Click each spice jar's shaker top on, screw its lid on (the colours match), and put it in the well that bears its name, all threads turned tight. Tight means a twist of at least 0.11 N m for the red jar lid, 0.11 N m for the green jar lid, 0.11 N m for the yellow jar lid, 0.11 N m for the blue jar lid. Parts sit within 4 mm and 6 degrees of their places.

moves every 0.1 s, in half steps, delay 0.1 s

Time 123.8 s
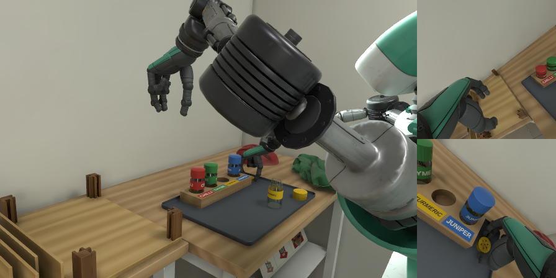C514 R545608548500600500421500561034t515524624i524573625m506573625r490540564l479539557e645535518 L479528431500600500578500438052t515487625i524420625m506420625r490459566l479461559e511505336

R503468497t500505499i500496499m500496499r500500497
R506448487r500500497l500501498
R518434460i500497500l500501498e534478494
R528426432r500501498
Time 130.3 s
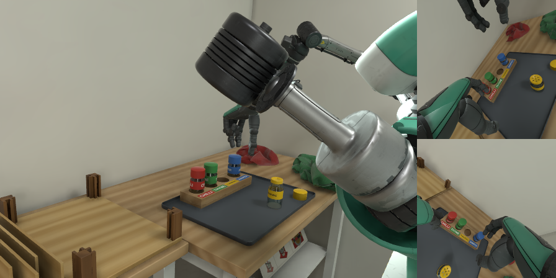C514 R544523503500600500422500562045t516517624i524577625m507577625r490540566l479539560e640504508 L529560470500600499536499407068t515495625i524412625m506411625r490459566l479461559e510501370

R486384517 L592560568501528498500e514516592
R486392514 L592560568503528500500e522520593
R489406514 L590560570503530500500e528528595
R492428509 L589562568501528498500e530536592
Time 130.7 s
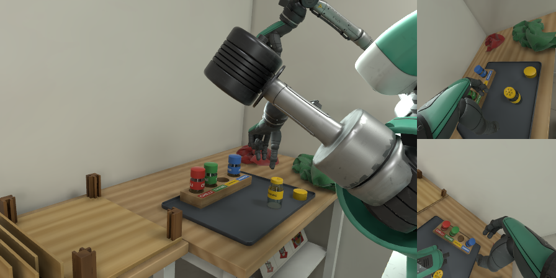C514 R541499506500600500421500562045t516517624i524577625m507577625r490540566l479539560e631495501 L549573485500600499516499401068t515495625i524412625m506411625r490459566l479461559e514506390

R495450506 L589562568501528498500e535542589
R496476505 L589566568503528500500e542548587
R500492503 L586564569503528500500e533578582
L578560562503526500500e525604570
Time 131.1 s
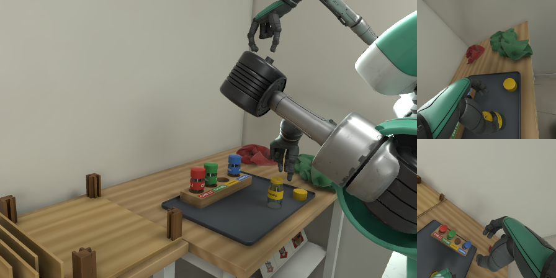C514 R540490508500600500421500562045t516517624i524577625m507577625r490540566l479539560e628492498 L568587499500600499495499400068t515495625i524412625m506411625r490459566l479461559e522518409

L568556553503522500500e525612557
L548546539503516500500e522588536
L528534526503508500500e516564521
L511518512503504500500e505540507
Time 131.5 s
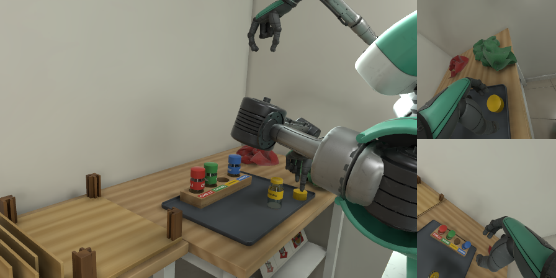C514 R540490508499600500422499562045t516517624i524577625m507577625r490540566l479539560e628492498 L581598509500600499480499402068t515495625i524412625m506411625r490459566l479461559e527537418

Le499528502
hold
L498502499500502500500e497516497
Le498512499
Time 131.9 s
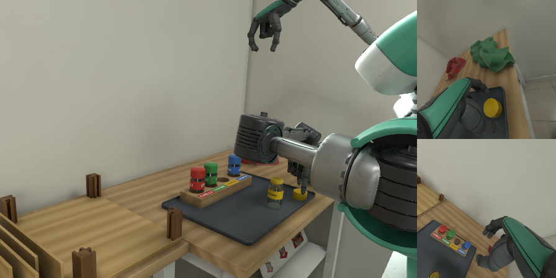C514 R540490508499600500422499562045t516517624i524577625m507577625r490540566l479539560e628492498 L581600510500600500479500402068t515495625i524412625m506411625r490459566l479461559e527541418

L499500502
hold
hold
L500516503t500498500i500503500m500503500e502522501
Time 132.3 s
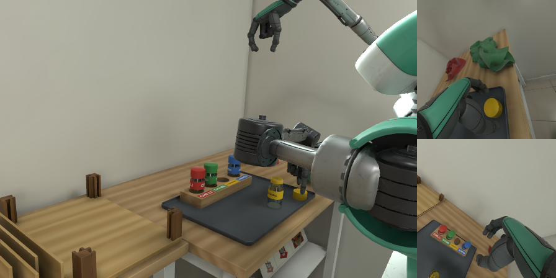C514 R540490508499600500422499562045t516517624i524577625m507577625r490540566l479539560e628492498 L581600510500600499478499402068t515495625i524412625m506411625r490459566l479461559e527542418

L498530506t500492500i500509500m500508500e503542500
L498530506t500489500i500512500m500512500e503540500
L497520503t500489500i500512500m500512500e501528498
L500512500t500490500i500512500m500512500e500522497
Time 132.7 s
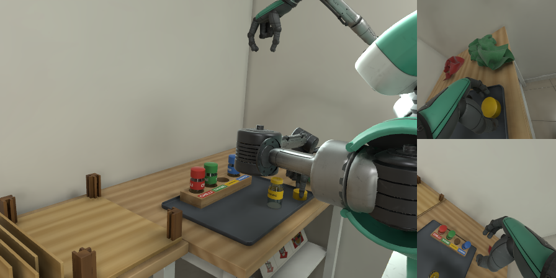C514 R540490508499600500422499562045t516517624i524577625m507577625r490540566l479539560e628492498 L581606511500600499478499402050t515486625i524422625m506421625r490459566l479461559e527549418

Lt500491500i500511500m500512500e499518494
L500500500500498500500t500498499i499502499m500501499
L498498499500496500500t501485497i499505498m500503498r500500498l500499499e500512497
L498480496500486500500t502474493i498509497m500507496r500500497l501500497
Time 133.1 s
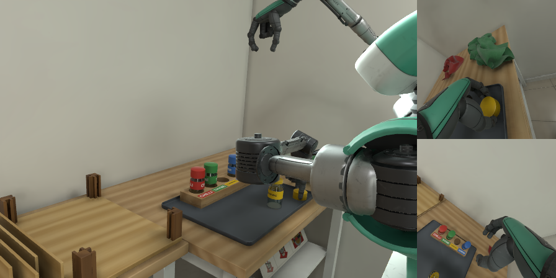C514 R540490508499600500422499562045t516517624i524577625m507577625r490540566l479539560e628492498 L581607511500600499479499402041t515484625i524428625m506428625r490459566l479461559e528553418

L492456494502470501500t502472492i499513497m500511496l501500497
L477434484502444501500t503472493i498516497m500514496r500500497l501499497
L465424471500420500500r500500497l501500497
L452422463498408499500i498517496l500500498e499450502
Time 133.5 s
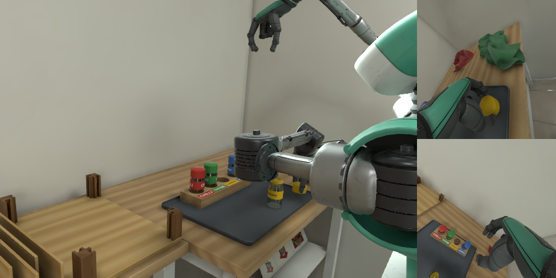C514 R540490508499600500422499562045t516517624i524577625m507577625r490540566l479539560e628492498 L577596509500600500510500400038t515481624i524428625m506428625r490459562l479460556e526547417

L446426458497406500500t503472492i498516496r500500497l500500498e505450504
L440434453499408502500e504438501
L440446450499408502500e509430502
L437464451497414500500r500499498l500499498e507432495
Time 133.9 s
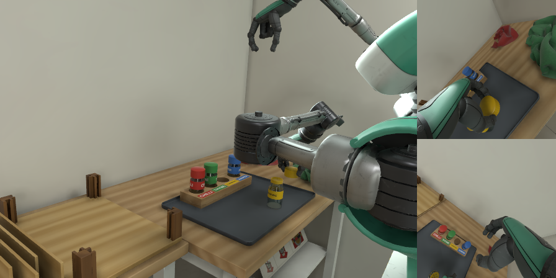C514 R540490508499600500422499562045t516517624i524577625m507577625r490540566l479539560e628492498 L566581499501600501571500430038t515481624i524428625m506428625r490460559l479460553e526534417

L442484454497424500500e505458497
L460506470496444502500e509488505
L481524485496462502500r499499499l500499499e511508509
L494518495497480500500
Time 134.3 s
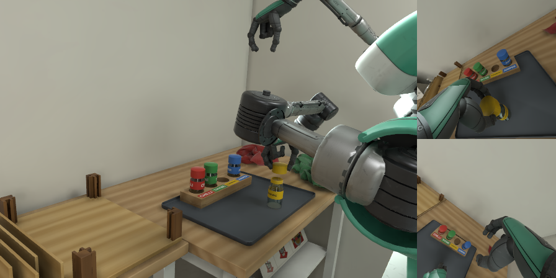C514 R540490508500600500422499562045t516517624i524577625m507577625r490540566l479539560e628492498 L556579491500600501596500472038t515481624i524428626m506428625r490459557l479459551e527530417

hold
L501502498500498500500r500499499
hold
hold
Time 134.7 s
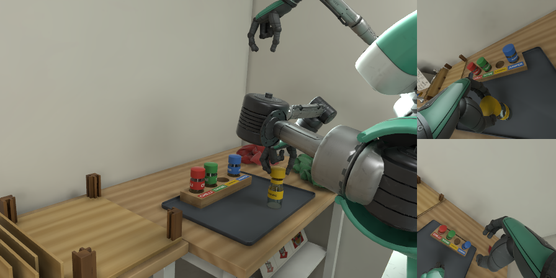C514 R540490508499600500422499562045t516517624i524577625m507577625r490540566l479539560e628492498 L555581491500600500598500478038t515481624i524428626m506428625r490458556l478459551e528530418

hold
L500510500
L500520500
L498524499
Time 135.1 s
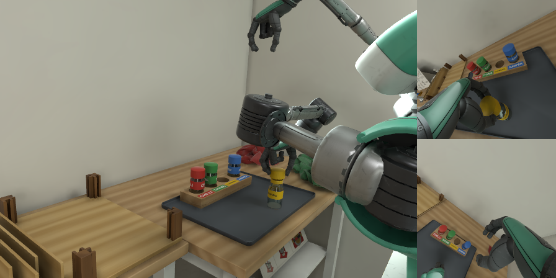C514 R540490508499600500422499562045t516517624i524577625m507577625r490540566l479539560e628492498 L555583491500600500598500478038t515481624i524428626m506428625r490457556l478459551e528531418

L500522497
L501520498
L500516500
L500508500
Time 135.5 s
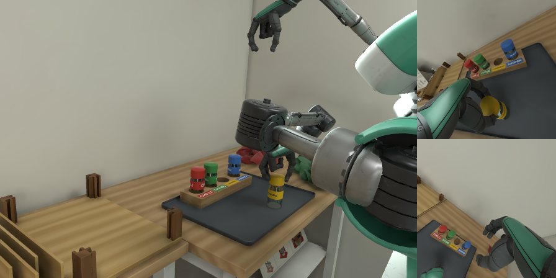C514 R540490508499600500422499562045t516517624i524577625m507577625r490540566l479539560e628492498 L555587491500600500598500478038t515481624i524428625m506428625r490457556l478459551e528533418

hold
hold
R499500502498500499500
L500504500
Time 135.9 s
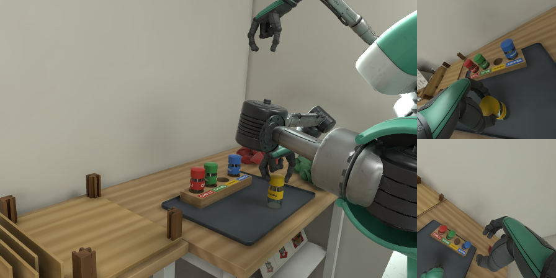C514 R540490508500600500422500562045t516517624i524577625m507577625r490540566l479539560e628492498 L555587491500600501598500478038t515481624i524428625m506428625r490457556l478459551e528533418

hold
L500506500498506499500t503468491i498517496m499515495
R500500500 L502510501498542499500t504466489i498519495m499516494
L500514503498582499500t504465489
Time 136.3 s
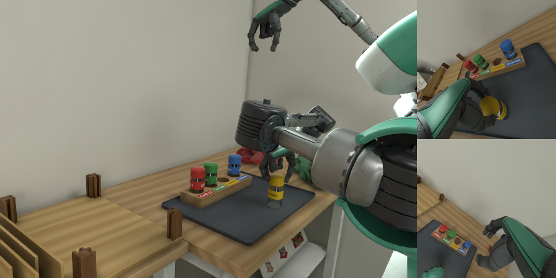C514 R540490508500600500422500562045t516517624i524577625m507577625r490540566l479539560e628492498 L555587491500600500594500466037t515481624i524428625m505429625r490457556l478459551e525533416

L502514501500602500500
L503516500500606500500
L504516501498606499500
L506516502498606499500
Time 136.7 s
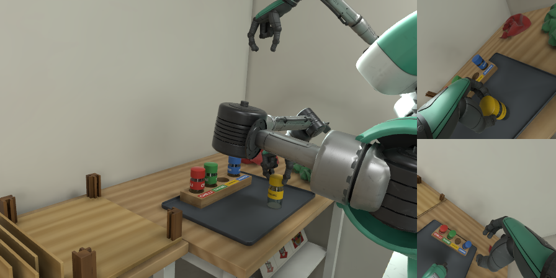C514 R540490507500600500422500562045t516517624i524577625m507577625r490540566l479539560e628492498 L555588491500600500545500411037t515481624i524428625m505429624r490457556l478459551e512535403

L507518501500606500500
L506520499500606500500
L503520500498604499500
L503518500498604499500
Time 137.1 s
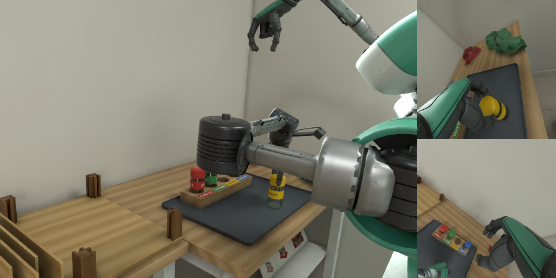C514 R540490507500600500422500562045t516517624i524577625m507577625r490540566l479539560e628492498 L556588491499600499470499405037t515481624i524429625m505429624r490457556l478459551e507540396

L503518500500606500500
L506520499501606498500
L506520499498606499500
L504520498498606499500
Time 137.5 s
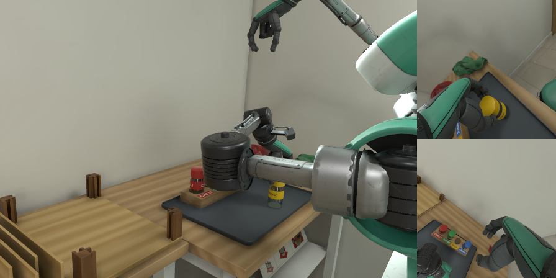C514 R540490507500600500422500562045t516517624i524577625m507577625r490540566l479539560e628492498 L556588491499600500412499453037t515481624i524429625m505430624r490457556l478459551e512549404

L503520497498606499500
L503518497500606500500
L503518497500606500500
L503518497497600500500
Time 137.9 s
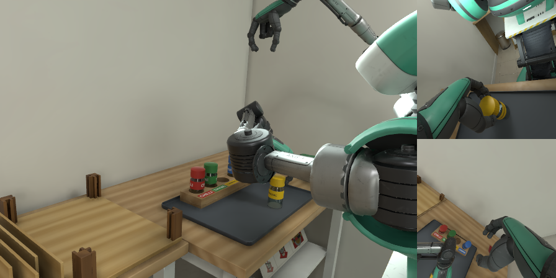C514 R540490507500600500422500562045t516517624i524577625m507577625r490540566l479539560e628492498 L556588491500600501404499528037t516482624i524429625m505430624r490457556l478459551e529547419

L503518497497564500500
hold
hold
hold
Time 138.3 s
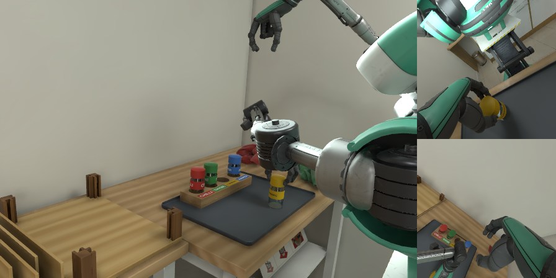C514 R540490507500600500422500562045t516517624i524577625m507577625r490540566l479539560e628492498 L557588490500600501415499553037t516482624i524429625m505430624r490457556l478459551e539545425

L500508500t501481496i499509498m500507498
L500500500t501500500i500501500m500501500e497494500
L500498500t500501500i500499500m500499500e496490499
L498498499500496500500t500501500i500498500m500498500e491490498
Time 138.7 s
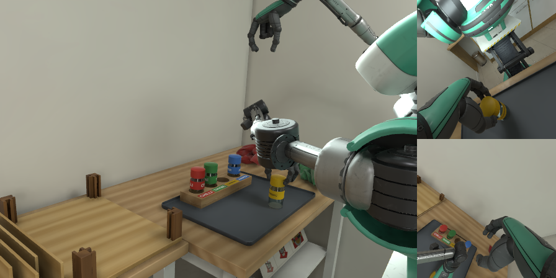C514 R540490508500600499422500562045t516517624i524577625m507577625r490540566l479539560e628492498 L557588490499600500415499553041t516485624i524429625m505429624r490457556l478459551e539543425

L497498497500482500500t500501500i500498500m500498500e473490488
L496496499500460500500t500502500i500497500m500498500
L496498499500428500500t500506500i500491500m500492500r500500503l500500502e415504446
L497500500501402498500t500507500i500489500m501488501r500501504l500501503
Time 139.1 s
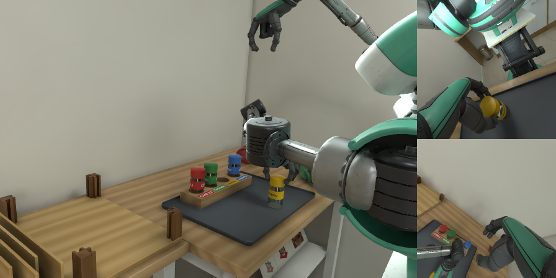C514 R540490508500600500422500562045t516517624i524577625m507577625r490540566l479539560e628492498 L556588491498600500403498525047t516487624i524424625m505425624r490457557l478459551e528543419

L498498499501388498500t499505500r500502507l501502506
L500498497501386498500l500501504
L503498497501392498500m500498500r500499503l500500503
L504498498501398498500i500499500m500499500r500500502l500500502e456458437
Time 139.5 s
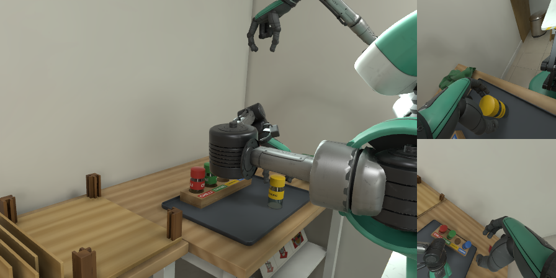C514 R540490508500600500422500562045t516517624i524577625m507577625r490540566l479539560e628492498 L556588490499600499415498447062t515492624i524416625m506415625r490459563l478460557e510542401

L503498500501404498500r500500502
L503500500501410498500r500501502l500500502
L503500500501414498500l501500501
L501500498500416500500e509460502
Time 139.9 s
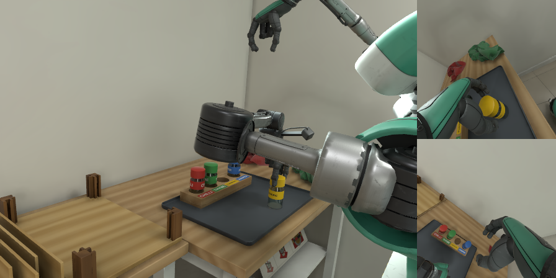C514 R540490508500600500422500562045t516517624i524577625m507577625r490540566l479539560e628492498 L556588490500600499468499405062t515492624i524415625m506415625r490459565l478460559e507529395

L502500501500416500500l501501501e509510518
L500500503500410500500e514520530
L499498502500398500500
L499498502500388500500
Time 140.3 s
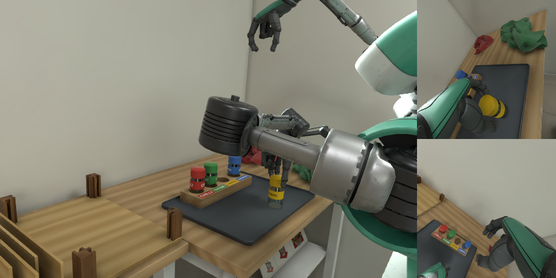C514 R540490508500600500422500562045t516517624i524577625m507577625r490540566l479539560e628492498 L556588490501600499534499406062t515492624i524415625m506415625r490460566l479461560e511530401

L500498503499384502500
L500498503499384502500e570522576
L500500500499384502500
L501502498497384500500e581518565
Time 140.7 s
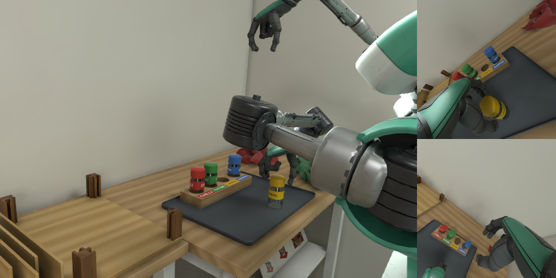C514 R540490508500600500422500562045t516517624i524577625m507577625r490540566l479539560e628492498 L556587491501600501593500464062t515492624i524415625m506415625r490460566l479461560e525533416

L501502498497384500500
L501500498497402500500e575510547
L503500497497446500500
hold
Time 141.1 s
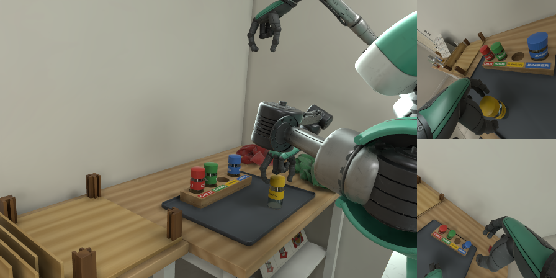C514 R540490508500600499422500562045t516517624i524577625m507577625r490540566l479539560e628492498 L556588491500600500596500529062t515492624i524415625m506415625r490460566l479461560e539534425

L500498497500498500500
hold
L500500500
Lt500495500i500505500m500505500
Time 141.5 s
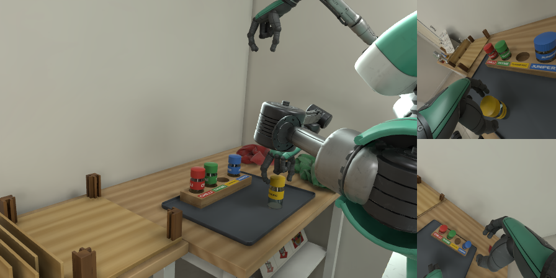C514 R540490508500600500422500562045t516517624i524577625m507577625r490540566l479539560e628492498 L556587490500600500595500530062t515492624i524415625m506415625r490460566l479461560e539534425

L497500500t500490500i500511500m500510500
L496500499500502500500t500488500i500512500m500512500
Lt500489500i500512500m500512500
L498500499500502500500t500490500i500510500m500511500
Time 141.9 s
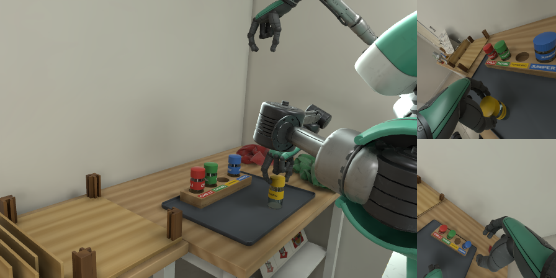C514 R540490508500600500422500562045t516517624i524577625m507577625r490540566l479539560e628492498 L555588490500600500596500529041t515482625i524427625m506426626r490460566l479461560e538534425

Lt500497499i499501500m500502499
Lt502478495i498507498m500508496r500500498l500499498
Lt504461487i498515495m499515493r500500497l500500497
Lt504456483i498521493m499520491
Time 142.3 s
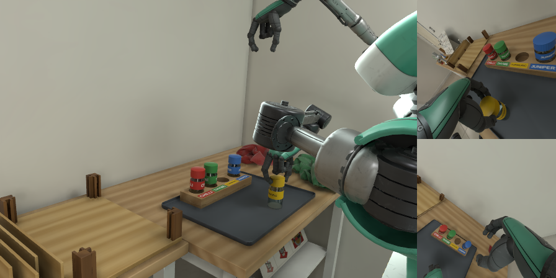C514 R540490508500600500422500562045t516517624i524577625m507577625r490540566l479539560e628492498 L555588490500600500596500529038t515481624i524428625m506428625r490460564l479461558e538534425

Lt504458484r500500497l501500497
Lt504457482i497523493m500523491r500500497
Ll501499498
L503502500500506500500t504459484i497522494m500522492r500500497l500500498
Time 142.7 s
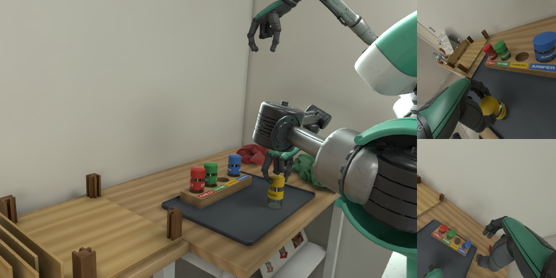C514 R540490508500600500422500562045t516517624i524577625m507577625r490540566l479539560e628492498 L555588490500600500596500529036t515480624i524429625m506428625r490460561l479460555e538534425

L502514501500522500500t503461485i497521494m499521492l500500498
L502524501500544500500t503462486i497520494m499520493r500499497l500500498
L502524501500572497500l500499498
L503520503498596499500t504463488i498519495m500519494
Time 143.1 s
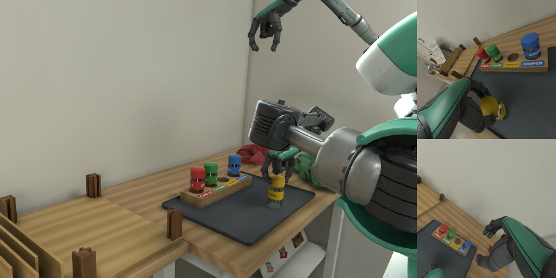C514 R540490507500600500422500562045t516517624i524577625m507577625r490540566l479539560e628492498 L555588490500600501600500498037t515480624i524429625m505428625r490459558l479460552e532533421

L503518503498606499500r499499499l500499499
L503518503498606499500t504464488l500499499
L506518502498606499500i498518495r500499499
L507516501498606499500r500499499
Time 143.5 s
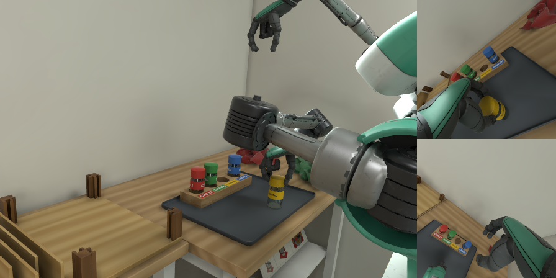C514 R540490507500600500422500562045t516517624i524577625m507577625r490540566l479539560e628492498 L556588491500600500570500428037t514481624i524430625m505428625r490458557l478459551e517531409

L506518499498606499500
L507518498498606499500
L505518497498606499500
L505520497498606499500
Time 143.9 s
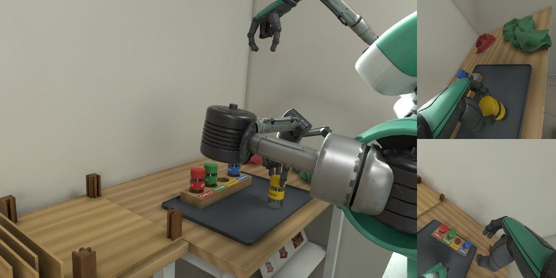C514 R540490507500600500422500562045t516517624i524577625m507577625r490540566l479539560e628492498 L557588491499600499499499400037t514481624i524430625m505428625r490458556l478459551e508536397

L504520498498606499500
L503520500500606497500
L501518498500606497500
L501520496498606499500
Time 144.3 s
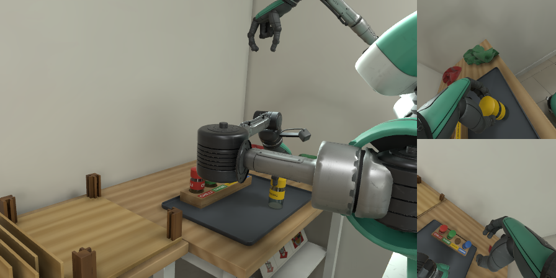C514 R540490507500600500422500562045t516517624i524577625m507577625r490540566l479539560e628492498 L557589491499600500429499429037t514481624i524430625m505429625r490458556l478459551e508545398

L503520497498606499500
L503520497498606499500
L503520497498606499500
L501520496497608500500
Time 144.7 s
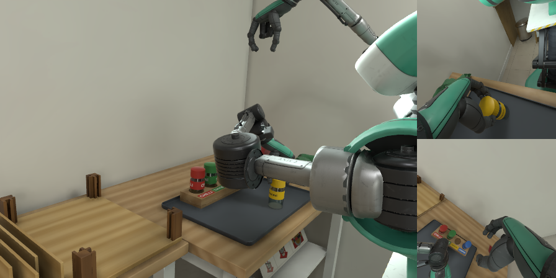C514 R540490507500600500422500562045t516517624i524577625m507577625r490540566l479539560e628492498 L557589490499600501400499499037t514482624i524431625m505429625r490458556l478459551e520549412

L500520497497588500500
L501520498497546500500
hold
hold
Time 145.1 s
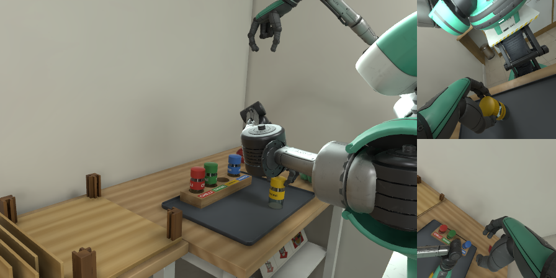C514 R540490507500600500422500562045t516517624i524577625m507577625r490540566l479539560e628492498 L557589490500600501407499538037t514482624i524431625m505430624r490458556l478459551e531547421

hold
hold
L501510498t502478495i499509498m500509497e497496497
L501502498t500498500i500501500m500501500e497490497
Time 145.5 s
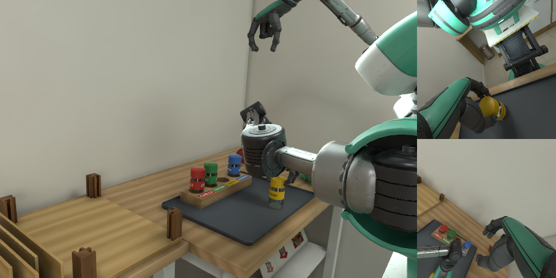C514 R540490508500600500422500562045t516517624i524577625m507577625r490540566l479539560e628492498 L557589490499600500408499538038t514483624i524431625m506430625r490458556l478459551e531546421

L501500498t500501500i500499500m500499500e498494496
L498498499500496500500t500501500i500498500m500499500
L497496500500482500500t500501500i500498500m500498500
L495498503500464500500t500501500i500497500m500498500
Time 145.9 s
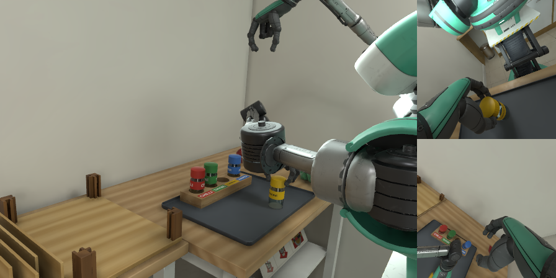C514 R540490508500600500422500562045t516517624i524577625m507577625r490540566l479539560e628492498 L557588490499600500405499533042t514485624i525429625m506428625r490458556l478459551e529545420

L496498502500434500500t501505499i500492500m500491500r500502502l500501502
L497500500501406498500t501508499i500487500m500487500r500502506l501502505e416512426
L498498499501394498500t501506500m501490500l500501504
L501498496501392498500i499494500
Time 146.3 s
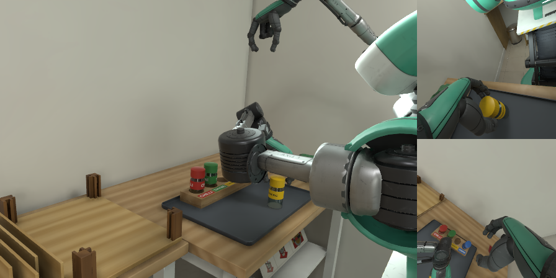C514 R540490508500600500422500562045t516517624i524577625m507577625r490540566l479539560e628492498 L556588490499600499407499462062t515493624i525416625m506415625r490460561l478460555e515547407

L503500497501396498500t500500501r500500502l500500502e446474430
L503498500501400498500r500500502
L503500500501404498500r500500502
L503500500501408498500r500500502l500500502
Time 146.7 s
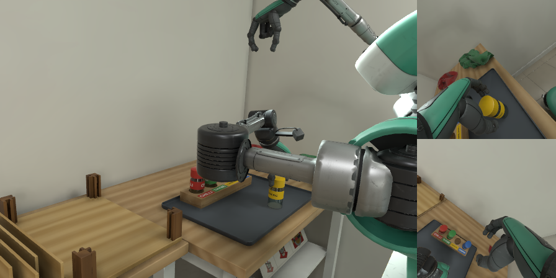C514 R540490508500600500422500562045t516517624i524577625m507577625r490540566l479539560e628492498 L556589490499600500457499410062t515492625i524415625m507415625r490460564l478460557e506539395

L501500498500408500500r500500502e502484501
L500500500498402499500r500500502
L502500501501396498500l501500501
L500498503500392500500
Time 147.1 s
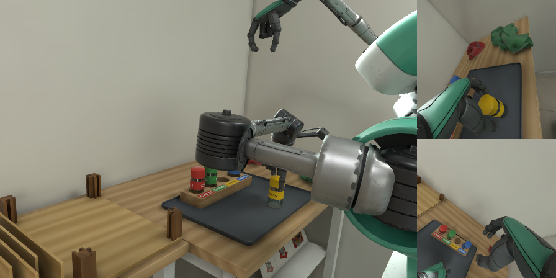C514 R540490508500600500422500562045t516517624i524577625m507577625r490540566l479539560e628492498 L556589490500600499519499402062t515492625i524415625m507415625r490460566l478460559e508536398

L500498503500392500500
L499500502499392502500e562490572
L500500500499408502500
L501498498499448502500
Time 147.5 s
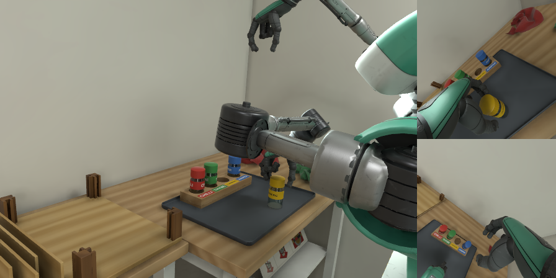C514 R540490508500600500422500562045t516517624i524577625m507577625r490540566l479539560e628492498 L556588490501600501581500441062t515492625i524415625m507415625r490460566l479460559e519534411

hold
hold
hold
L497500503t500496500i500505501m500504501
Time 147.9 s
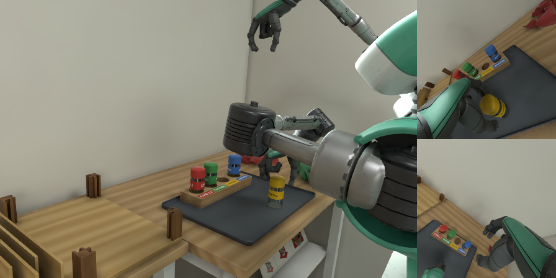C514 R540490508500600500422500562045t516517624i524577625m507577625r490540566l479539560e628492498 L556588490500600500585500447062t515492625i524415625m507415625r490460566l479460559e521534413

L494500508t500491500i500511501m500510501
Lt500489500i500512500m500512500
Lt500489500i500512500m500513500
L500500500500502500500t500490500i500507500m500511500
